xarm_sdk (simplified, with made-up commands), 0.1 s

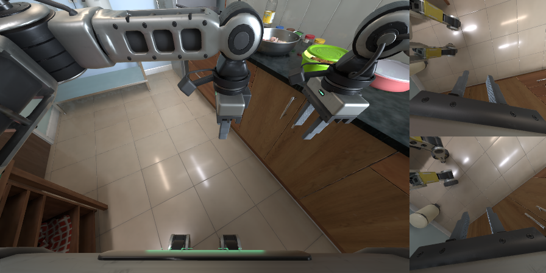R 360 -263 1031, 0 0 -100, 100 -1 0, 40. L 362 -46 1030, 0 1 -100, 100 0 0, 40. Base. Head 0 52. Camera 117 0 1301, 62 0 -78, 0 -100 0
right.set_servo_cartesian([360.4, -263.3, 1031.2, -179.8, 0.0, 89.7])
right.set_gripper_position(309)
left.set_servo_cartesian([362.1, -46.4, 1029.8, 180.0, -0.7, 90.0])
left.set_gripper_position(313)
base.move(0.0, 0.0, 0.0)
head.move(0.0, 51.5)

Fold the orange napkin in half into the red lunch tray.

right.set_servo_cartesian([359.5, -263.4, 1031.6, -179.9, 0.0, 89.7])
left.set_servo_cartesian([361.3, -46.3, 1030.2, 179.9, -0.6, 90.0])
base.move(0.3, 0.0, 0.6)
head.move(0.2, 51.5)
